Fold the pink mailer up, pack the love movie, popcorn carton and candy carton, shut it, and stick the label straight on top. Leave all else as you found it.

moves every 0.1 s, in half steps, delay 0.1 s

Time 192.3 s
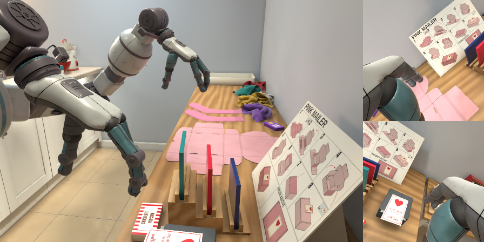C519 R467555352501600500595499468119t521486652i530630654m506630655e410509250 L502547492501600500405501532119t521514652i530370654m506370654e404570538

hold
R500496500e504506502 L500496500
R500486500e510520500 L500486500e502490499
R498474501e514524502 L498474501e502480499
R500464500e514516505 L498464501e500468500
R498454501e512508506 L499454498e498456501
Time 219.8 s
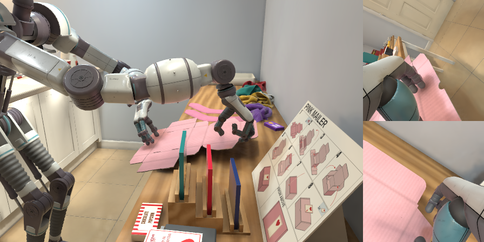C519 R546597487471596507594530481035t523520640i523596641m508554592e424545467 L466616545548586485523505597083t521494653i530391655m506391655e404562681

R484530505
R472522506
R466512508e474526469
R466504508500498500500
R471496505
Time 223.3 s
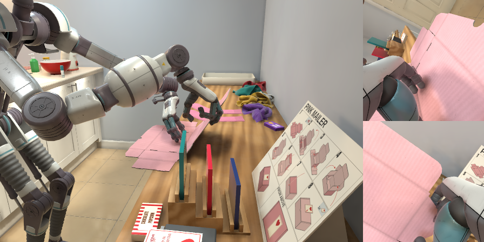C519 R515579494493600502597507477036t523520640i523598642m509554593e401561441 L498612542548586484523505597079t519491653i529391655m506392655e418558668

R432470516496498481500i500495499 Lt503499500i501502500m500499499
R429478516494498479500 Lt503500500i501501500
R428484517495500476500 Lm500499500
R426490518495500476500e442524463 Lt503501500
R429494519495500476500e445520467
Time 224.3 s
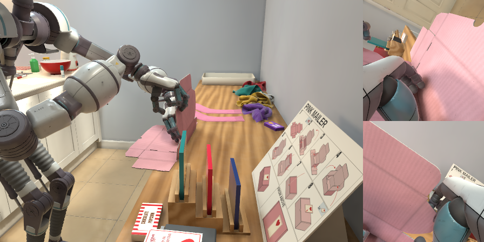C519 R492573500521598496595479478035t523520640i523595641m509554593e382569429 L498612542548586484523505597080t519491653i530391654m506391654e418559668

hold
R503504500
R504504499
hold
hold
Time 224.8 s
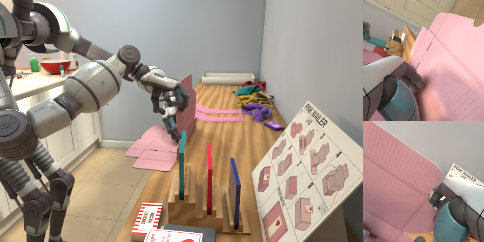C519 R492573499520598496595479478035t523520640i523596641m509554593e382569429 L498612542548586484523505597080t519491653i529391654m506390654e418559668

hold
R500504500499500498500t501504494
R500506500499500496500t501505494
R499506498499500496500t501505495
R499506498498500494500
R499504498498500494500t500502499
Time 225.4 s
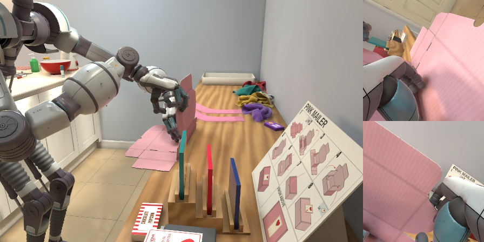C519 R492574499524597495595476478030t524526633i523597641m509554593e381570428 L498612542548586484523505597080t519491653i530391654m506390654e418559668

R499506498498500494500
R499504498499500496500t500501500
R499504498499500496500
R497502500499500496500t500501500
R497502500
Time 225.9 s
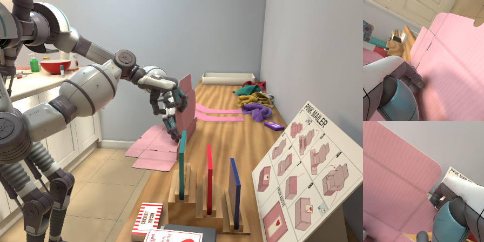C519 R491574499528596494593471479028t524527633i523597641m509554593e378571427 L498612542548586484523505597080t519491653i530391654m506390654e418559668

R497502500500500497500
R497502500499500496500t500504500
R496502501
R496500501499500496500
hold
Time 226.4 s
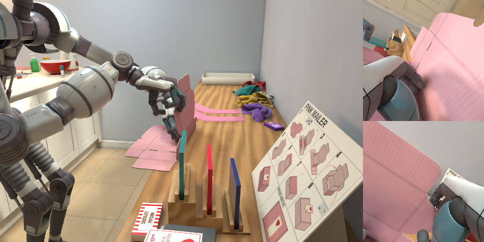C519 R490574499531595493592468479024t524531633i523597641m509554593e376572427 L498612542548586484523505597080t519491653i530391654m506390654e418559668

R497502500500500497500t500501500
R497502500499500496500t500497500
R496502501t501500499i501495499m500500498 L500508503
R496500501498500497500t501506498i502488498m500499496 L490486507
Rt501512496i502482495 L482464516
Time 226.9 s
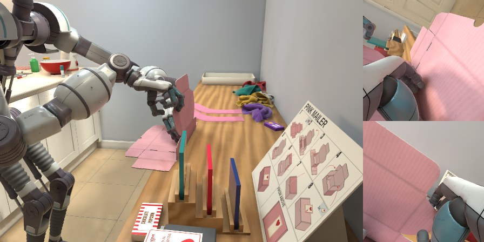C519 R489575499534594492591465479021t525532632i524592641m509554591e375573426 L497611542548586484523505597081t520492654i530391654m506390654e418558669

R497500500t501512497i502485496m500500496 L482454549t501502500
Ri502491496m500500496 L486464584
Rt501513497i503490491m500500496 L489476608
R500500503t500512497i502491492m500500496 L490482613e453456581
Rt500510498i501493495m500500496 L499484614e452454576
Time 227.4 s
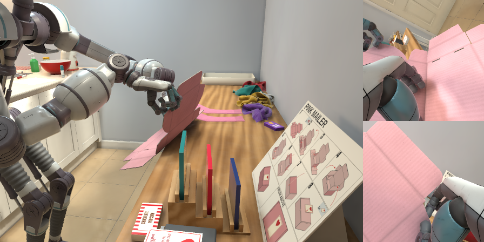C519 R489574499534594492591465479000t525549628i527574632m509554585e374573426 L493603563548586484523505597083t521493654i530391654m506390654e409550685

Rt501508498i501493497m500500496 L505486612e452458566
Rt502508498i502491498m500500497 L515490612e457462555
R497504500500500497500t502509497m500501497 L523492610i500499500
R475512507498500487500t502510496i501489496 L529494608
R450522513496500478500t502511495i501489495m500502498e444522485 L534492605502500503500
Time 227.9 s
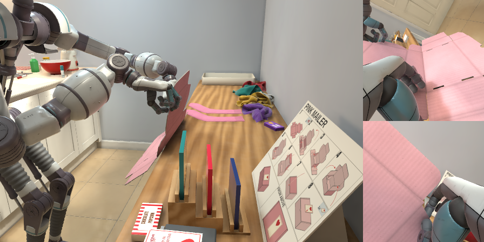C519 R487575499537593492590462479000t524551630i527574634m509555579e372574426 L497600591548586484523505597083t521493654i530390654m506390654e398541699

R434530515494500472500t503512495i502488494e427528483 L551486584504500512500
R434534515493500468500e420532488 L571478557509500521500m499500500
R438540514493500468500e415534494 L586478518513500530500
R445542514491500469500e420532498 L592480488515498536500
R466526508494500479500 L592478473516498538500
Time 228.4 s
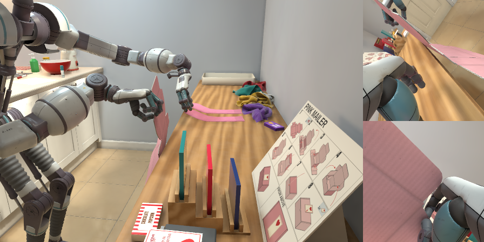C519 R472583503559579486577439482000t524551631i528573634m509556578e353581423 L514595603530595489523504597083t521494654i530390654m505390654e411539690

R485512504t504513494i502488495 L583478464517500535500m501500500
L543490437513500523500e578486408
L500510410e541500444
R498500501 L473522395e517514467
L469520393e513520468
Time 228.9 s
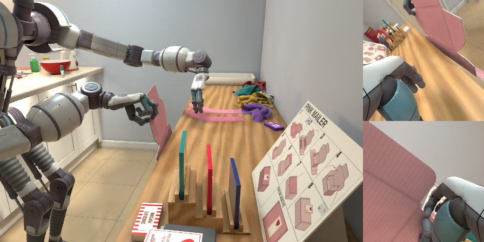C519 R471584503562577485575437483000t524552632i529573635m509556578e351582423 L521595587513599497522500597083t521494654i530390654m506390654e429539670

Rt504513492 L468520401e511520469
L468522411e508518474
L461524429
R500500500500500497500 L457522447
R494502502501500494500 L465516474
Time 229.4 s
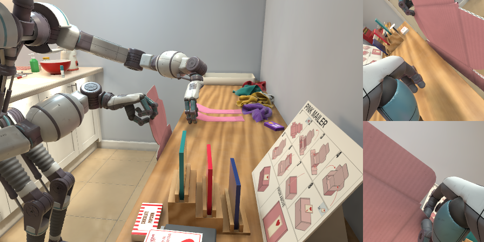C519 R471584503562577485575436483000t524551632i529573635m509556578e351582423 L512601566514599497522500598083t521494654i530390654m506390654e430543665

R490508503500500493500 L475514494
R488512504498500491500t505514491 L482514506
R490512503498500491500 L482514506
R488514504498500491500 L484516505
R490512503498500491500 L484514502
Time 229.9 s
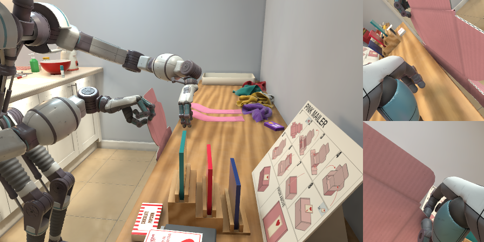C519 R468586504567573484571432484000t524552631i529573635m509556578e346584423 L507604566514599497522500597083t521494654i530390654m506390654e427545667

hold
R497504500
R500500500
hold
hold
hold
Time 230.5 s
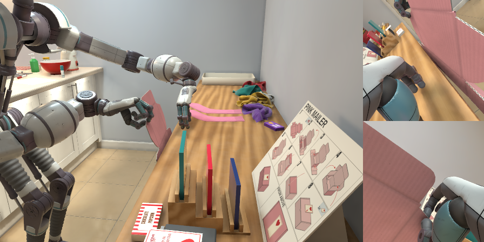C519 R467588504568571484570430484000t524552631i529573635m509556578e345585423 L506605566514599497522500597083t521494654i530390654m506390654e427546668

R500498500
R500496500
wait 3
Rt506514491
Ri500489494
hold
hold
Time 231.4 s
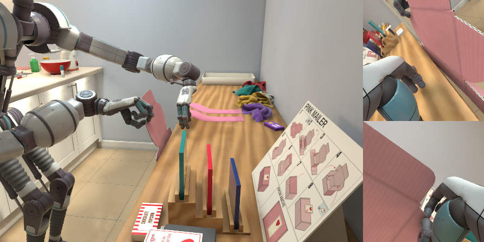C519 R467587504568571484570430484000t525552630i527573635m509556578e345585423 L506605566514599497522500597083t521494654i530390654m506390654e427546668

hold
hold
hold
hold
hold
hold
hold
hold
hold
hold
hold
hold
hold
hold
hold
hold
hold
Ri502489495
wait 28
R506494498501500502500 L513488498
R512488496504500505500 L529478498
R515484496503500508500 L544472519
R513488498503500508500 L551476547e512478499
R513486498502500506500 L554478572e506474508
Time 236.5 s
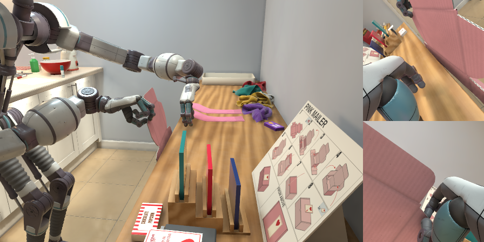C519 R469585504565575485573433483000t525552630i527573636m509556578e348584423 L512601568514599497522500597083t521494654i530390654m506390654e429543666

R512484499502500506500 L550476583
R513486498503500508500 L544478592
R518486497504500509500 L539482598
R534478492505500516500e549480498 L528482599
R549470488507500525500e570470500 L512486592500500497500e482482539
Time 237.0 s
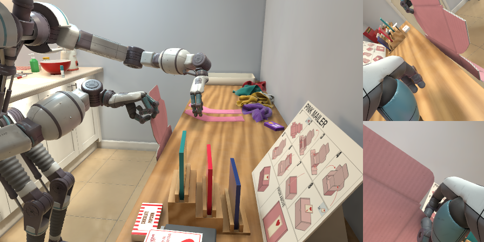C519 R473582503559580487578440482000t526553629i527574636m509556578e355581423 L523595591514599496522501597083t521494654i530390654m506390654e428539671

R561466484509500531500 L480494566499500496500e465488554
R562468486507500532500t504512494i502488493 L449504539496500495500e450498566
R562472486507500532500 L429510522495500494500
R562474486509500531500 L423510518495500494500
R565480483509500531500 L426508518495502494500
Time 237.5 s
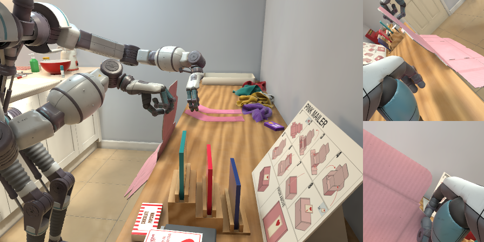C519 R487576500534594492591465479000t526553629i526574637m509556578e376573426 L514595604518598494522502597083t521494654i530390654m506390654e415538687

R568488484507500530500 L428512512495502494500
R570494482508500527500 L439512489
R564494484507500525500e559468525 L447510460496500498500e477500520
R542498489504500515500e538476514 L462510431e502506496
L474510417e517514480
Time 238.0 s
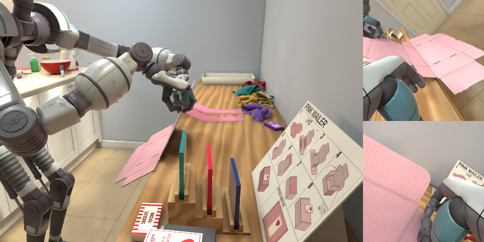C519 R502573496508600498597491478000t526554629i526574637m509556578e391565433 L498598600523597491523503597083t521494654i530390654m506390654e406538695

R500502497502502499500 L481508409e526520468
L483506408e528520464
Rt505511495i503487492 L481506409e528518461
L482510410e530520460
L491512409
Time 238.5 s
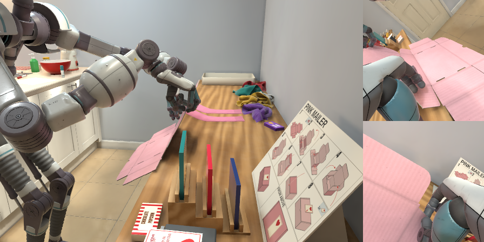C519 R503573496508600498597492477000t526554629i527574637m509556578e391565433 L493600577522597491523504597083t521494654i530390654m506391654e414543685

L500516410m499499500
L514522412
L526526415
L532532420m499498501
L530532430m499498501e533516437
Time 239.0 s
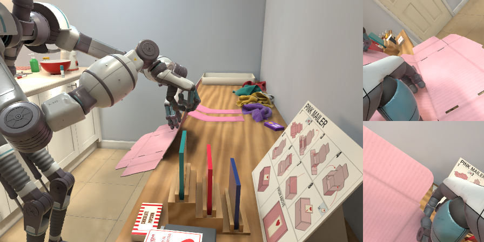C519 R503573496508600498597492477000t527554630i527574636m509556578e391565433 L495605555522597491523504597083t521494654i530390654m506391654e424550669

L517530457500500497500
L505530484
L498534501
L500532503
Rt502510495i502486492 L502524503
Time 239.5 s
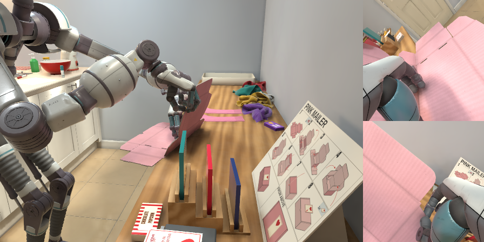C519 R503573496508600498597492477000t528554630i527574636m509556578e391565433 L498612547523597491524503597083t520494653i530390654m505390655e426553663

L504524502
Lt502500500m500499500
Lt503500500
Rt502508496i502489494 Li500500501
Rt501503499i501496498
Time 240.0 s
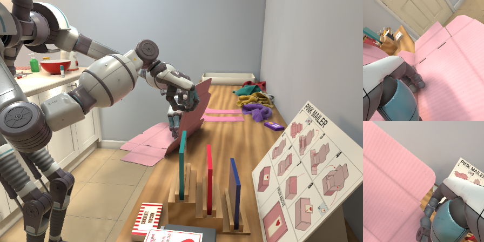C519 R502573496508600498597492477000t528554630i527574636m509556578e391565433 L498612547524597492523503597084t520494653i530390654m505390655e426553663

Rt500499500i500501500 L504524502t503499500
Lt504499500m501500500
Rt500499500 Li499500500m500501500
Rt500498500i500500499 Lt504499501m500501500
Rt500496500i500502499
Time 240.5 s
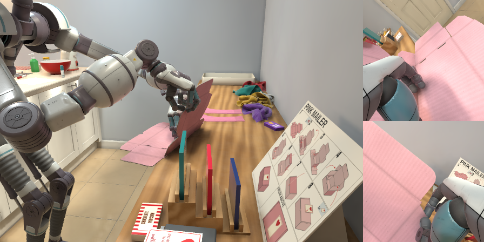C519 R502573496508600498597492477000t528552630i527576637m509556578e391565433 L498612547523597491524503597084t520494653i530391655m506390655e426553663

Rt499489502i499506499m500499504 Lt505498501
Rt497485504i498509499m500498509
Rt497485503i498512498m500498509
Rt498486502i498514498m500500509 Lt505498501
Rt499488501i497515501
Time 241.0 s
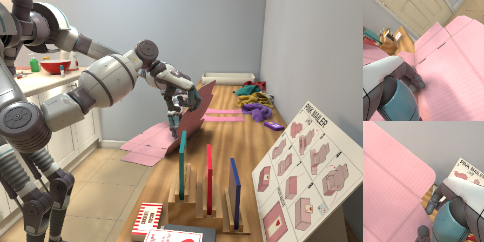C519 R502573496508600498597491477019t525533634i525592634m509554589e391565433 L498612547523597491524503597084t520494653i530391655m506390655e426553663

Rt498489505i497513507m500501504 Lt505498501
Rt497488511i496512513m500500502
Rt497488515i497514516 Lt506498501
Rt498491513i498511512
Ri501497507
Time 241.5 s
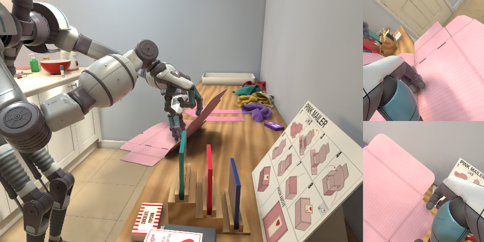C519 R502573496509600498597491477051t521514650i519617653m509554593e391565433 L498612547524597492524502597083t521494654i529390655m506390655e426553663

Rt500495503i502489502 Lt506498500
Rt500499500i501488499 Li501500500
hold
Lt506497500
hold
hold
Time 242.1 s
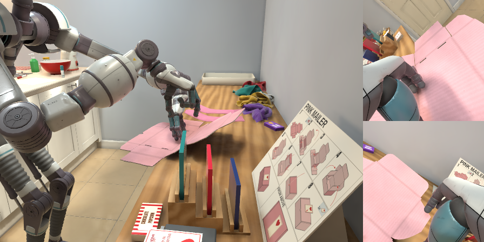C519 R502573496508600498597491477047t521512652i521604654m509554593e391565433 L499612547524597492524503597084t521494653i530390655m506390655e426553663

Li500501500
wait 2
R503502498
R505498484 Lt505497501
R504492469
R501490459499498498500 Li500502500
R491492454
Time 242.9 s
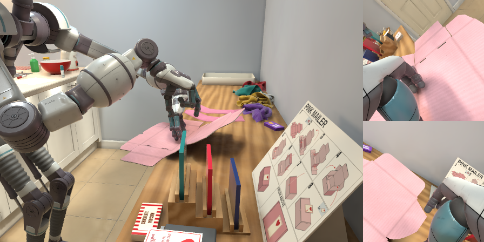C519 R502571491509600498597491478047t521512652i521604654m509554593e389564430 L499612547524597492524502597084t521494653i530390654m506390655e426552663

R467502443498494491500
R443510435497492482500 Lt505496501
R427520430496490478500e372500414
R429516433496490478500
R456512458498492487500 Lt505496500i500502501
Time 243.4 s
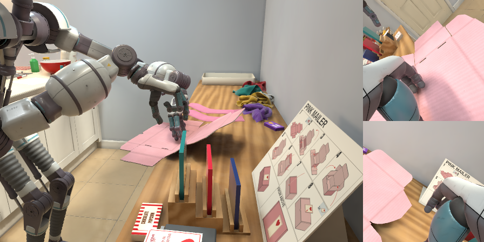C519 R489572474524597496596476485047t521512652i521604654m509554593e365563412 L499612547524597492524502597084t521494654i530390654m506390655e426552663

R486508485
hold
R506504501501500502500
hold
hold
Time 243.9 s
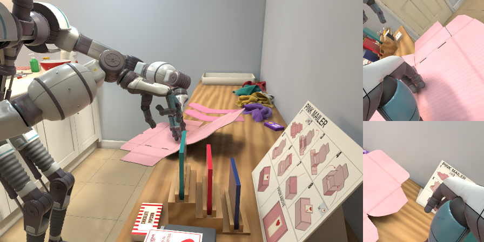C519 R487573473526597497596474487047t521512652i521604654m509554593e360562410 L499612547524597492524503597083t521494653i530390655m506390655e426552663

R504504499
R506504501
R506506501 Li500502500
R508508501
Li500503500
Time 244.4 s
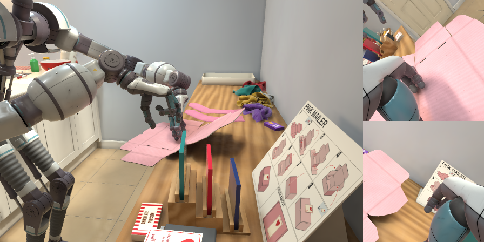C519 R487573473526597497596474487047t521512652i521604654m509554593e361563410 L499612547524597492524503597084t521494653i530390655m506390655e426552663

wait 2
Lt505495501
Rt500498501i501502500m500500503
Rt500491502i503510501m499504521
Rt501484501i506518501m497527548
Rt500479499i506517500m497553552
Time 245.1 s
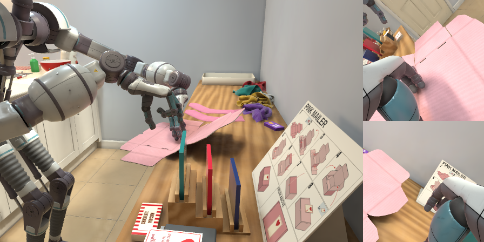C519 R487574473526597497596474487065t521502654i524615655m507560620e361563410 L499612547524597492524502597084t521494653i530390655m506390655e426552663

Ri506514498m499563536
Rt500491499i503508499m500548513
Ri502505499m500525501
Rm500510499
hold
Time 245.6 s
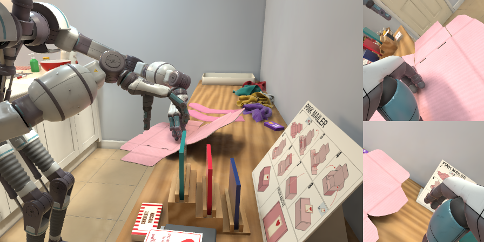C519 R487574473526597497596474487119t521486652i530630653m506629654e361563410 L499612547524597492524502597084t521494653i530390655m506390655e426552663

Ri499500500m500497500
Ri496500500m500472496
Ri494500500m501439475 Lt505494501
Ri493499500m502438452 Li500503500
Rm502462450
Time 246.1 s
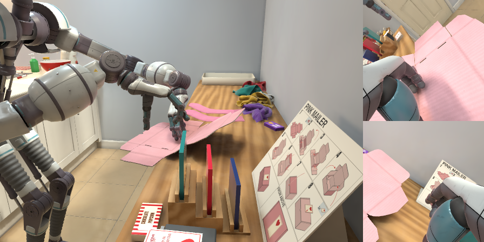C519 R487574473526597497596474487092t521486652i524629653m507569628e361563410 L499612547524597492524502597083t521494653i530390655m506390655e426552663

Rm502486470
Rm501496490
Ri500501500m501498493
hold
R501504502t500505501i500499500 Li500504501
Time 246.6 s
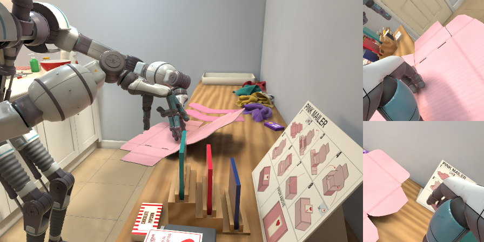C519 R487574473526597497596474487085t521486652i522629653m509555594e361563410 L499612547524597492524502597083t521494654i530390654m506390655e426552663

R476516518499504498500t500509501i500496501 L501508504
R442532539499506496500t500511501i500495501 L501488504t505494500
R417544556499508496500t500511500i500495500 L500474507494498495500
R409540559499510496500t500510500i500495499e458536511 L498464514491496484500t502499500i500499500
R409540562499510496500t500510500i500495498e462538516 L494476525489494476500t497504500i500497500
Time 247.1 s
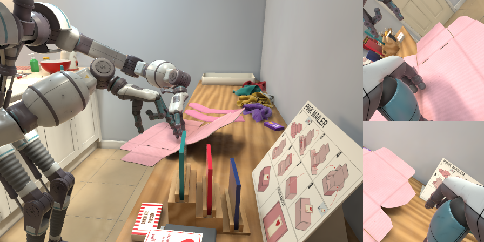C519 R473581482529596495594471482063t522502653i522616657m509554593e353570412 L499608548528595490523504597076t526488654i530393655m506390655e424552667

R410542560498510497500t500506500e461542522 L495492529485494471500t496505500
R412546559498510497500t500505500i500495499e459546529 L496504531484494469500i500498499
R413548558498510497500e459546531 L497504530486494468500
R429562549498508497500t500501500e456544528 L497504530486494468500
R448574534t500508500i500491500m500500498e455536524 L496504528485496466500
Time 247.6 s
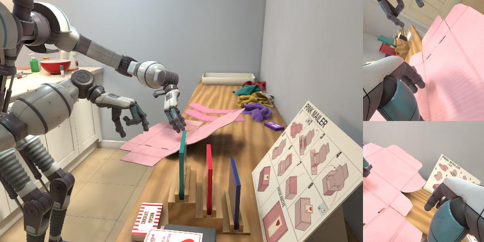C519 R452592496533594491590466474052t522509653i522609654m509554593e342580418 L499606555553583481519510598082t522493654i530390654m506390655e411553681

R472588519500502500500t500501500i500497500m499500500e458528517 L495518524489496473500
R490590507t500499500e464518509 L498528514494498482500
R508572497m500500501 L501532504497498492500
R522542489 L501528502
R528518487i499501500 L500518500
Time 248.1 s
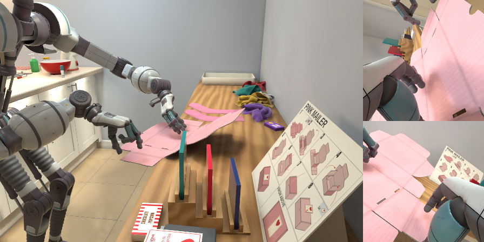C519 R450610497533594491590466474049t522510653i522605654m508554593e334585420 L499611559564573478518513597082t522493654i530390654m506390655e404557685

R526508485
R525502486500498500500
R525500483500496500500 Lt501501499
R524500482500494500500
R522502483 Lt502502500
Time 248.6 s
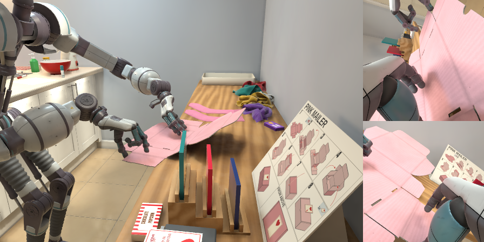C519 R456611494533594491591466476050t522510653i521606654m509554593e337583419 L499611559565573478518513597082t520493653i530390654m506390655e404557685

R524502485500496500500e509484486
R524502485500496500500 Lt503501500
R525500483500494500500 Lt503501500
R524502485 Lt503501500
R526500485500496500500 Lt504501500
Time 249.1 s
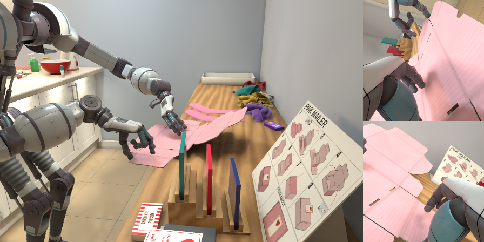C519 R462611490533594492592466479050t522510653i521606654m509554593e339579416 L499611559565573478518513598083t520494653i530390654m506390655e404557685

R526500485502496499500t499500500
R526500485502494499500
R525502486 Lt504500501
R526500488500496500500
R528500487500496500500t500501500
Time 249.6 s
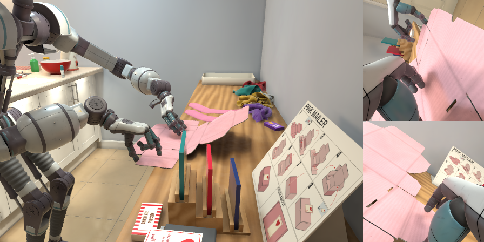C519 R469611486533594494593466483051t521510653i521606654m509554593e341577415 L499611559565573479518512598083t520494653i530390654m506390655e404557685

R529500488500494500500e514486492 Lt505500500
R527502489e514486492 L500506500
R523500490500496500500e511490494 L499510498503500500500t505501500
R515500494e505494494 L499516498506500501500
R502490496 L500518497508502501500
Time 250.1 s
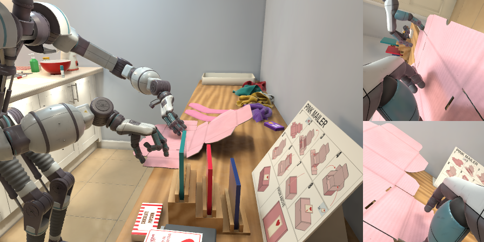C519 R475611484533594495593466486050t521510653i521606654m509554593e345575413 L499612559565573480518510598083t520494653i530390654m506390655e405557684

R493472500 L500520497508500501500
R497442502 L502520499506500501500t507501501
R510418503500498503500
R541414501500498510500 Lt507500501
R570430502503500520500e597472512 Lt508500501i503500501
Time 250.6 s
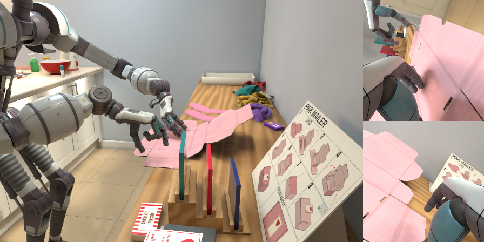C519 R476596484531595495594468487050t521510653i521606654m509554593e350570412 L499612558566573483519505598084t519494653i528390654m506390655e405558683

R595448506505500526500e619474528 Lt508500500
R606458505503500528500e624474541
R608466506505500529500e624474551 Lt509500500
R609466505505500529500e623466557 Li503500500
R609468505505500529500e620460562 Li503500500
